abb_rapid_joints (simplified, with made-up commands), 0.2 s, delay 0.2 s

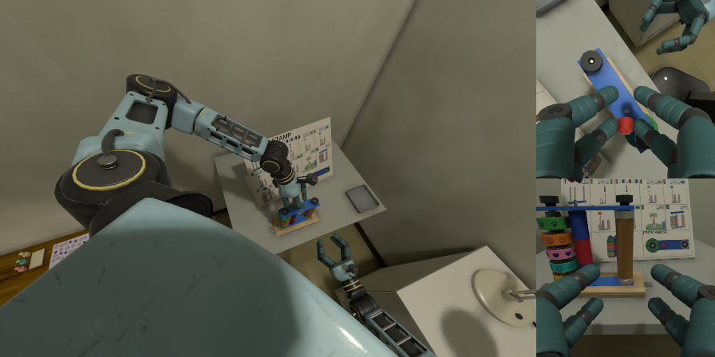R joints 23 30 -95 61 -139 -52 -91, 369 -30 86, 50 86 -5, 86 -51 0, 46, tips 19 -31 131, 19 31 131, -19 31 131, -19 -31 131. L joints 74 63 -107 124 68 -43 89, 375 129 218, 13 -42 -90, -91 -40 5, 13, tips 19 15 131, 19 -14 131, -19 -15 131, -19 15 131. Torso joints 862. Base. Head 39 58. Camera 106 44 788, 41 34 -85, 63 -77 0
T_ROB_R: MoveAbsJ [23.4,30.1,-95.0,60.5,-139.1,-52.5,-91.5], v10, fine, tool0;
T_ROB_R: g_MoveTo 45.8;
T_ROB_R: Set_thumb [18.7,-31.0,131.3];
T_ROB_R: Set_index [18.6,31.1,130.7];
T_ROB_R: Set_middle [-18.6,30.7,130.5];
T_ROB_R: Set_ring [-18.6,-30.8,130.7];
T_ROB_L: MoveAbsJ [73.7,62.5,-107.4,123.5,68.1,-42.8,89.5], v10, fine, tool0;
T_ROB_L: g_MoveTo 12.8;
T_ROB_L: Set_thumb [18.6,14.8,131.0];
T_ROB_L: Set_index [18.6,-14.2,130.8];
T_ROB_L: Set_middle [-18.6,-14.8,130.9];
T_ROB_L: Set_ring [-18.6,14.7,131.2];
Set_torso [862.1];
Set_base [0.0,0.0,0.0];
Set_head [39.4,58.0];

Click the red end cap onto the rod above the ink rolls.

T_ROB_R: MoveAbsJ [23.4,30.2,-95.0,60.7,-139.1,-52.4,-91.6], v10, fine, tool0;
T_ROB_R: g_MoveTo 46.5;
T_ROB_R: Set_index [18.6,30.7,130.8];
T_ROB_R: Set_middle [-18.6,31.0,130.6];
T_ROB_R: Set_ring [-18.6,-31.1,130.8];
T_ROB_L: MoveAbsJ [80.1,50.1,-109.9,120.3,70.6,-58.6,85.5], v300, fine, tool0;
T_ROB_L: g_MoveTo 12.6;
T_ROB_L: Set_thumb [18.6,14.6,131.0];
T_ROB_L: Set_index [18.6,-14.6,130.6];
T_ROB_L: Set_middle [-18.6,-11.9,130.0];
T_ROB_L: Set_ring [-18.6,11.9,130.3];
Set_head [39.3,58.0];
